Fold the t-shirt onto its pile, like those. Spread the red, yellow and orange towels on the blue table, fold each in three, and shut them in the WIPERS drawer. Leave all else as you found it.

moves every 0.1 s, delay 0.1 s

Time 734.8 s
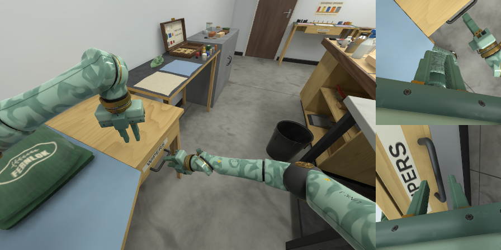C543 R474647343421550536545587479032e576589291 L456586322500600500598500521023e398553287 E497543

R487507507
R488506506501500499500
R491505505
R494503504
R497502502
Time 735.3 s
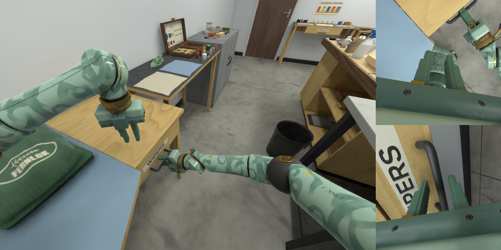C543 R467650346421550536546587480032e565587294 L456586322500600500598500521023e398553287 E497543

hold
hold
hold
R500499500500501500468
hold
R500499499500500500500
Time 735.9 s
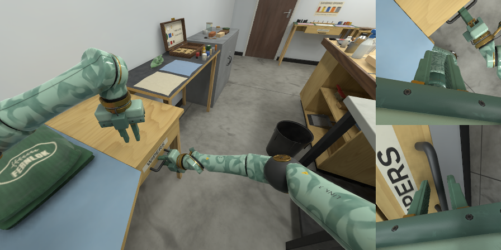C543 R467651346422550537546586479016e564587294 L456586322500600500598500521023e398553287 E497543

R499497500
hold
hold
hold
hold
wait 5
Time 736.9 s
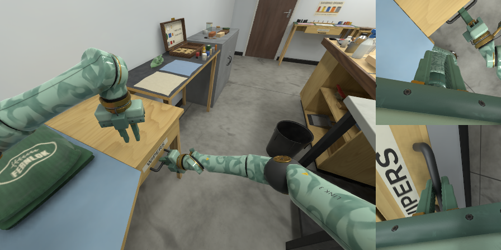C543 R467651346422551536546586478012e564587294 L456586322500600500598500521023e398553287 E497543

hold
R500497499
R502497498
R504497497
R506497496
R507497496
R507497496
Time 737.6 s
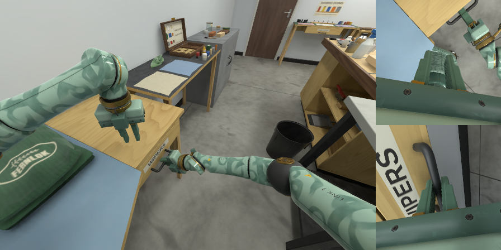C543 R469651345422551537546586478012e566588293 L456586322500600500598500521023e398553287 E497543

R507497496
R507497496
R507497496
R506497496
R506497496
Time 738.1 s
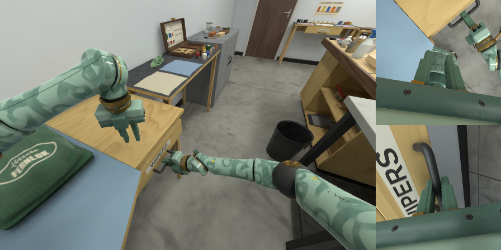C543 R471651344422551537546586479012e569589292 L456586322500600500598500521023e398553287 E497543

R507497496
R506497496
hold
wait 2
R503497498
R505498497
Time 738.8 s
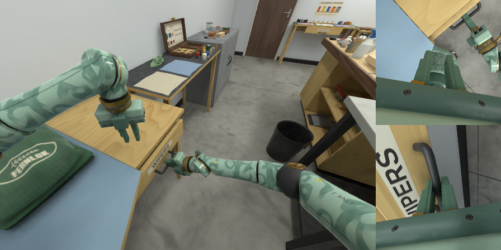C543 R473651343422551537546586479012e572590290 L456586322500600500598500521023e398553287 E497543

R508498495
R511498494
R514498492
R516498491
R518498490
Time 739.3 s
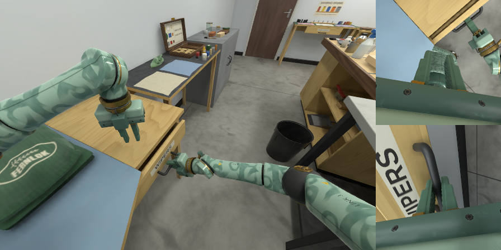C543 R477651341422551537546586479012e577591288 L456586322500600500598500521023e398553287 E497543

R518498490
R518498490
R517498491
R517498491
R518498490
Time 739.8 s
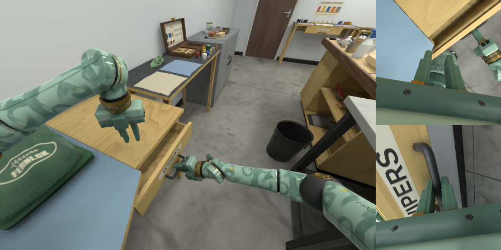C543 R487651337422551537546586479012e587592284 L456586322500600500598500521023e398553287 E497543

R518498490
R517498490
R517498491
R517498491
R518498490
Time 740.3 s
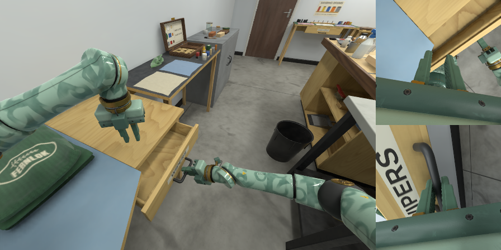C543 R496651333422550537546586479012e595592280 L456586322500600500598500521023e398553287 E497543

R518498490
R518499490
R517499491
R517499491500500500500
R518499491
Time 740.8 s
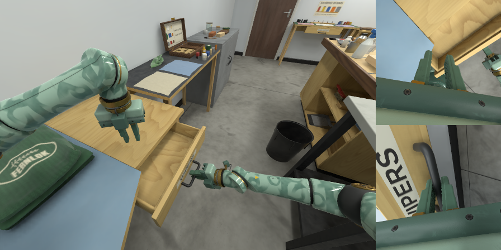C543 R505651329422550537546586479012e603589276 L456586322500600500598500521023e398553287 E497543

R517499491
R515499492
R511499494
R509499495
R506499496
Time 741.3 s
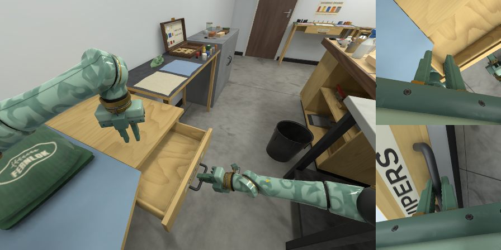C543 R513651325422550537546587479012e610586273 L456586322500600500598500521023e398553287 E497543

hold
hold
hold
R502499498
R504499497
R505499496
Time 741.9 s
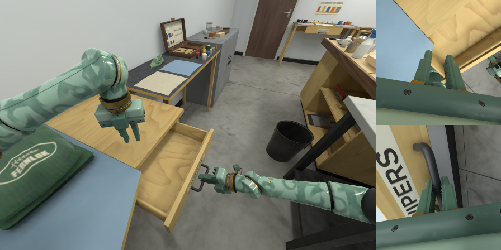C543 R515651324422550537546586479012e611585273 L456586322500600500598500521023e398553287 E497543

R506499496
R506499496
R506499496
R506499496
R507499496
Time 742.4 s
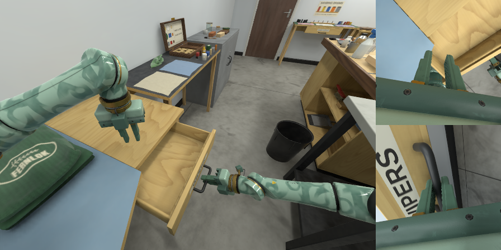C543 R517651323422550537546587479012e612584272 L456586322500600500598500521023e398553287 E497543

R506499496
R506499496
R506499496
R507499496
R506499496
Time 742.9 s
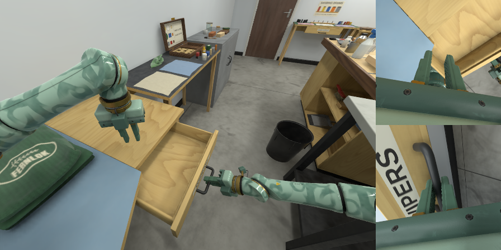C543 R520651322422550537546587479012e614582271 L456586322500600500598500521023e398553287 E497543

R506499496
R506499496
R507499496
R507499496
R506499496
